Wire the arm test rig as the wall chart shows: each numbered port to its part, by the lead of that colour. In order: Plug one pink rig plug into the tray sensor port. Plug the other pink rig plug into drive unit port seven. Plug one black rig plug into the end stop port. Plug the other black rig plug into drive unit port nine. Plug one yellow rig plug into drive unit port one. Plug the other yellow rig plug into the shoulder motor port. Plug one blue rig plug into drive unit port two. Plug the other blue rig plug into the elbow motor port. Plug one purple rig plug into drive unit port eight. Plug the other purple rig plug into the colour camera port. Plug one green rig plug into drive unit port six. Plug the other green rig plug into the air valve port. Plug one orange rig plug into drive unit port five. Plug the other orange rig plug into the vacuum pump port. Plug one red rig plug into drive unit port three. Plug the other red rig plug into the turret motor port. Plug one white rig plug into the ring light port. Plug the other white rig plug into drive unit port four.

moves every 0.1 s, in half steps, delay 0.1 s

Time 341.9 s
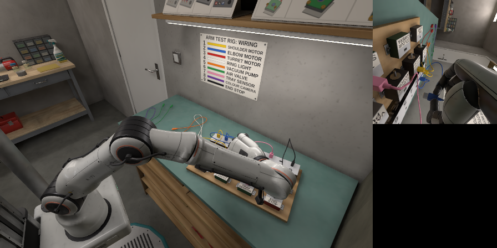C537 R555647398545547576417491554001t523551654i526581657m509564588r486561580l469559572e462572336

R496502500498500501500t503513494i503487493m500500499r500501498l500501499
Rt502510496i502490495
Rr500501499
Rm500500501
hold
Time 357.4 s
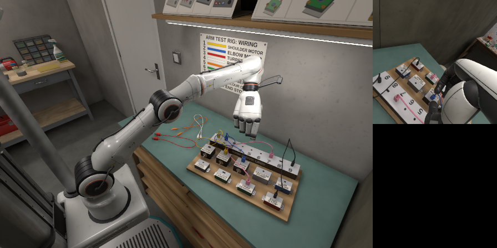C537 R565635408512599496467501405008t525545654i525588656m509561605r486557593l470555584e474581392

R453480527514468527500t500499501i500502501r500500501l500500501
R441478530517462532500
R436476533519456533500
R434478539519454533500
R434478539521454532500
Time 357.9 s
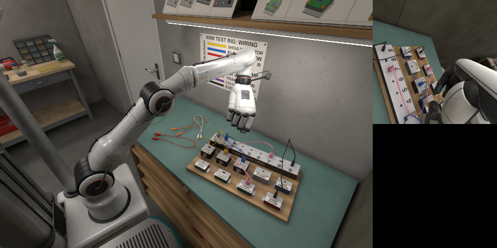C537 R550630417484598509499509400009t524545655i525588657m509562605r486557594l469556585e467572390

R434482539521454532500
R433486540521452532500
R434494541519452533500
R435500540518452531500
R436502542520452530500
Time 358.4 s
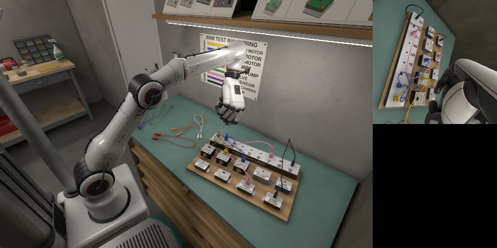C537 R530625429450586510537532413009t524545655i525588657m509562605r486557594l469556585e461565390

R434500543520452530500
R434502543520452530500
R433502544521452527500
R434502541521452527500
R433502544523452526500
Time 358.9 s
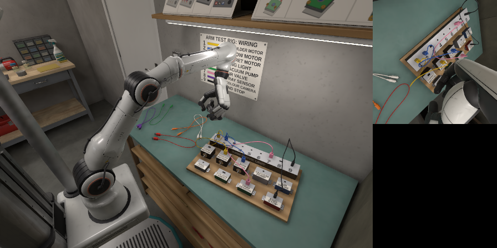C537 R510626441426567494558559444009t524545655i525588657m509562605r486557594l469556585e457564393

R433502544523452526500
R433500544523452526500
R433502544523450526500
R434502541522452525500
R432500542524452524500
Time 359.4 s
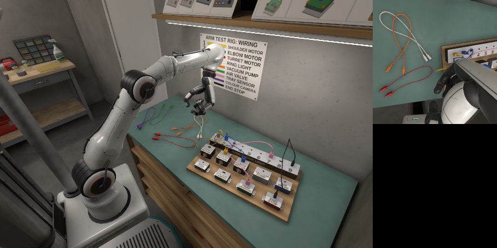C537 R491626452420550467556582488009t524545655i525588657m509562605r486557594l469556585e453564398

R432498542525452523500
R430498543525450523500
R429498541525452523500
R431498540525452523500
R430496539525452523500
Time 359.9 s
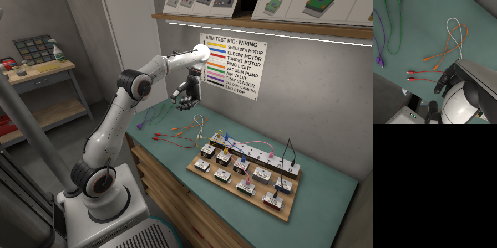C537 R473626463432542440531591529009t524545655i525588657m509562605r486557594l469556585e447566405

R428496540524452521500
R430496539526452520500
R430496539527452522500
R431496536527452522500
R432498533527454522500
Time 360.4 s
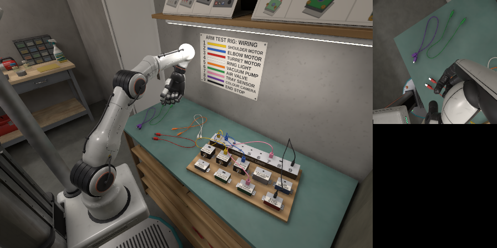C537 R455626473457547423490583555009t524545655i525588657m509562605r486557594l469556585e440568412

R433506532528454524500
R435520531527454526500
R441538529524454528500
R444552527522454529500
R444558527523456531500
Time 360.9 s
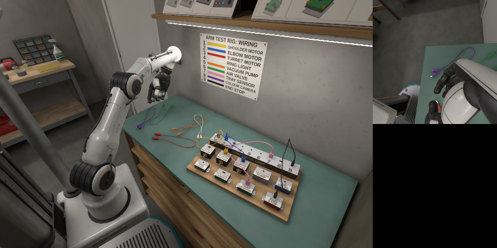C537 R438631483482559421445560558009t524545655i525588657m509562605r486557594l469556585e434573419

R445558524523458531500
R447556523526458532500
R447558523526460534500
R449558524526462534500
R451558523527464531500
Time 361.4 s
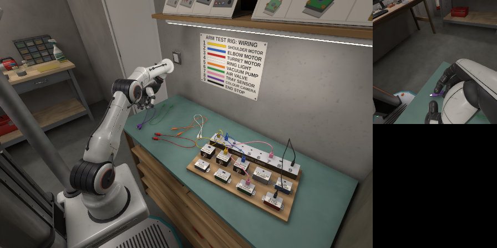C537 R423648491495572431410527535009t524545655i525588657m509562605r486557594l469556585e430584428

R456556520526470529500
R463554515522476525500
R476554510515484517500
R487550505509492509500
R496540500505498504500
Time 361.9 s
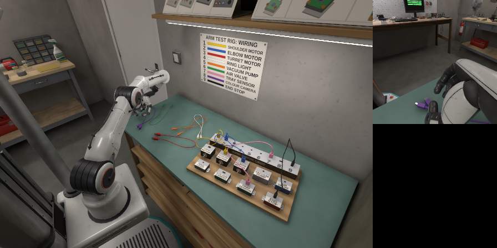C537 R412665497493584446401499511009t524545655i525588657m509562605r486557594l469556585e427594434

R499528498
R499512498503500501500
R499502498
hold
R501498497
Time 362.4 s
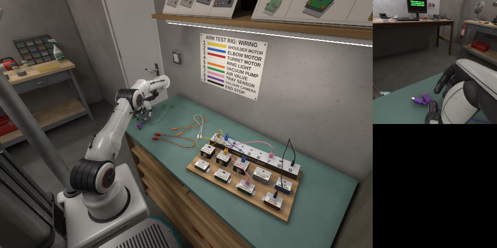C537 R411672498492585447401496509009t524545655i525588657m509562605r486557594l469556585e427597435

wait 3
R501496497
hold
hold
R500498496
hold
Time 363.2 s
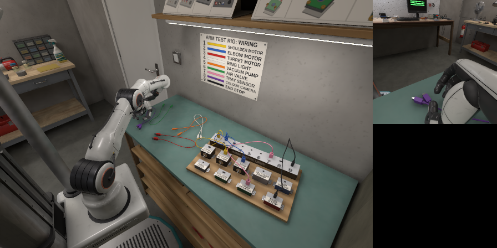C537 R412671498492585448401496510009t524545655i525588657m509562605r486557594l469556585e427597435

R499498489t500501500i500499500
R498502474500502500500
R497502459
R497502447500502500500
R497506447
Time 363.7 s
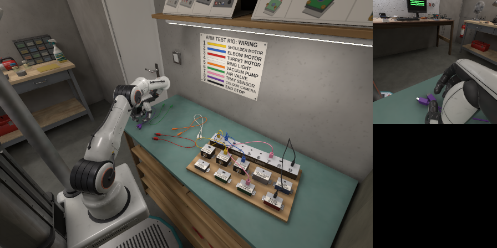C537 R411672493491585448401496510007t525546655i525588657m509562605r486557594l469556585e427590432

R497512454500502500500
R497516468
R498514479
R499510489
hold
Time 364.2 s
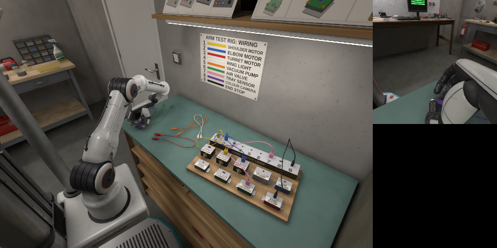C537 R411676483491585448401496511007t525546655i525588657m509562605r486557594l469556585e427580427

hold
R500498496
R500498496
hold
R499500498i500498499
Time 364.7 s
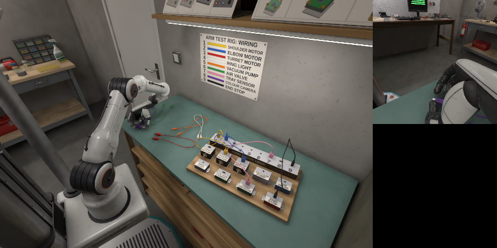C537 R411677482491585448401496511007t525546655i525588657m509562605r486557594l469556585e427580427

R499506498t500503498i500496498m500500498r500500498l501500498
R499508498t500501499i500498499m499500500r500501500l501500500
R499508498t500504499i500497499m500500498r500501498l501500498
R500510496t500499501i500501501m500500502r500500501l500500501
R500508496
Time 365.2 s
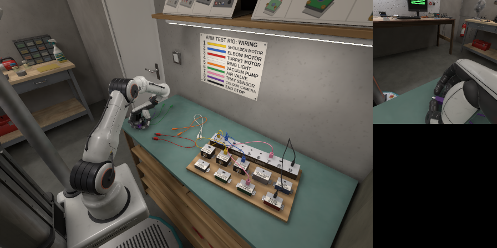C537 R411679483491585447401496511003t525549654i525585655m509562603r486558592l470556583e427581427

R499506498
R500502504
R501502506
R501502506
R502502508t498499501
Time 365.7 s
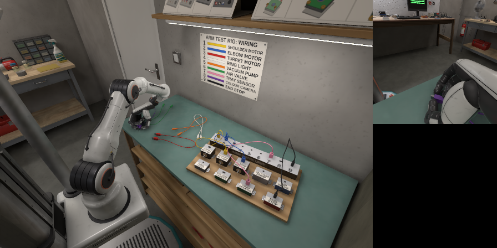C537 R411680484491585447401496512005t526548654i525586656m509562605r486557594l470556584e427583428

R500502509t497498501
R500502509
R502502508t496498501
R502504508
hold
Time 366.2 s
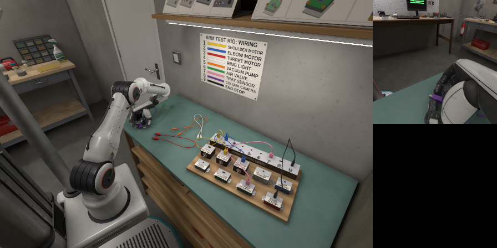C537 R411680487491585447401496512005t526548654i525586656m509562606r486557594l470556584e428586430

R501504497500500500500t495498502
hold
R501504497
Rt495497502
hold
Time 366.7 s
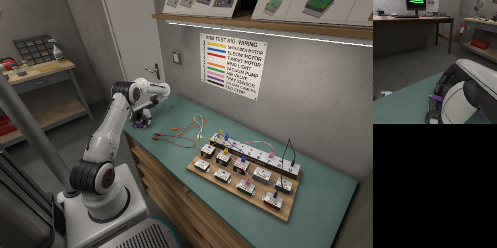C537 R411680487491585448401497512005t525548654i525586656m509562606r486557594l470556584e428586430

R501504497
R501502502500500500500
R503498505500502500500t494497502
R503498505501504502500t495497501
R503500505t496497501
R503506505500502500500
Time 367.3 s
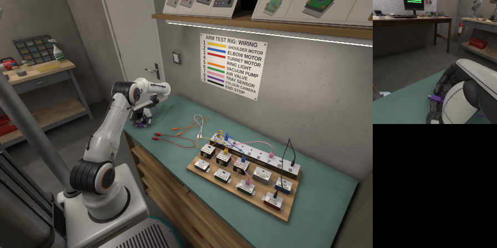C537 R411679489490585448401497514006t522547655i525586656m509562606r486557594l470556584e428586430

R502508504500502500500t498498501
Rt498498501
R502506499
Rt497498501
hold
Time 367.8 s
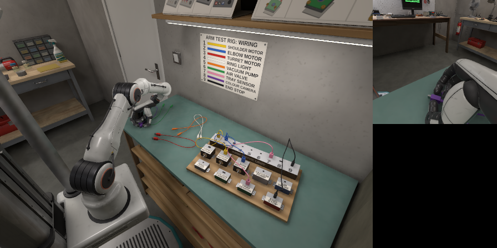C537 R412680490490585448401497516006t525547655i525586656m509562606r486557594l470556584e428587431

R502504499
R501500502501500502500
R502498504501502502500i499500500
R503500505
R505506504
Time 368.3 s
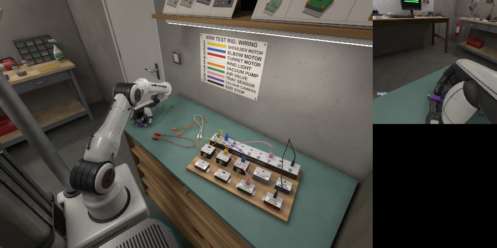C537 R412679491489585448401497517006t523546655i525586656m509562606r486557594l470556584e429588431

Rt498499501
R501506497500500500500t498499501
hold
hold
hold
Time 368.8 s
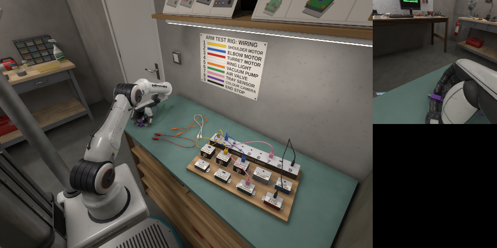C537 R412680492489585448402497517006t524547654i525586656m509562606r486557594l470556584e429589431

R499502498
R501500502499502503500
R500498504
R503502505500502500500
R502506504500502500500
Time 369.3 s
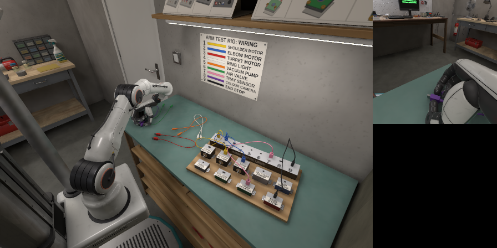C537 R412679493487585448402497518006t524547655i525586656m509562606r486557594l470556584e429590432

R500506500
hold
hold
hold
R499502498t498502500i500497500
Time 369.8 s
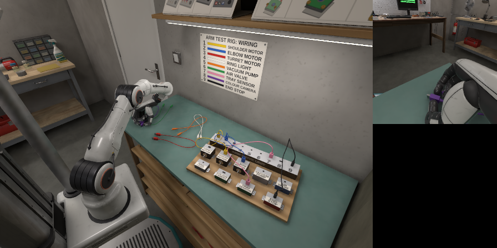C537 R413680493487585448402497520006t525547655i525586656m509562606r486557594l470556584e429591432

R499498498t499504500i500495500
Rt500505500i501495500
Rt500504500i501495500
Rt500503500i501495500
R498496496t500502498i500496498m500500499
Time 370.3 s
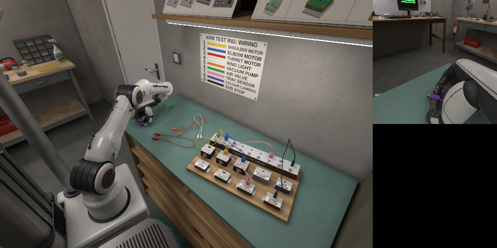C537 R413680494487585448402497519000t524551655i526581657m509562606r486557594l470556584e429591432

R498492496t502510494i502490493m500500496r500501496l501501497
R498484496t502517490i503484489m500499495r500500496l501501496
R501476497t502512494i502489494m500500495r500500496
R501472497t501507497i501493497m500500495r500500496l501501496
R499470498m500500496r500500496
